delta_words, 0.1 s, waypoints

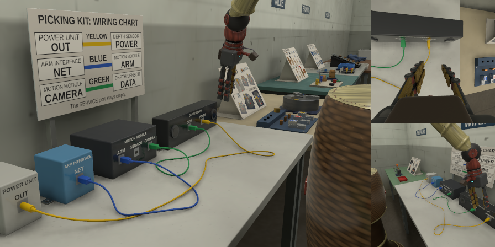R 158 223 1325, -5 95 31, 48 -25 84, 50. Base. Camera 405, 0 25 97, 100 -1 0

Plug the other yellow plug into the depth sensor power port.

R right 1 up 1 near 1 tipaway 0 B500500500
